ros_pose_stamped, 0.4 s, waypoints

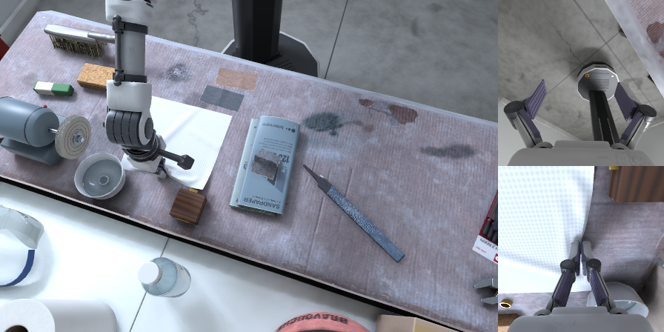R 589 -637 915, 0 0 -100, 72 -69 0, 2. L 679 248 1177, 0 0 -100, 0 -100 0, 96. Camera 956 -575 1664, -35 16 -92, 45 89 -1
right_pose: {position: {x: 0.5888, y: -0.6373, z: 0.9153}, orientation: {x: -0.919, y: -0.394, z: -0.001, w: 0.000}}
right_gripper: {position: 0.0016}
left_pose: {position: {x: 0.6790, y: 0.2479, z: 1.1769}, orientation: {x: -1.000, y: 0.000, z: 0.001, w: 0.000}}
left_gripper: {position: 0.0960}

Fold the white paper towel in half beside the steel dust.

right_pose: {position: {x: 0.5875, y: -0.6364, z: 0.9113}, orientation: {x: -0.919, y: -0.394, z: 0.000, w: 0.001}}
right_gripper: {position: 0.0000}
left_pose: {position: {x: 0.6802, y: 0.2469, z: 1.1766}, orientation: {x: -1.000, y: 0.000, z: 0.001, w: 0.000}}
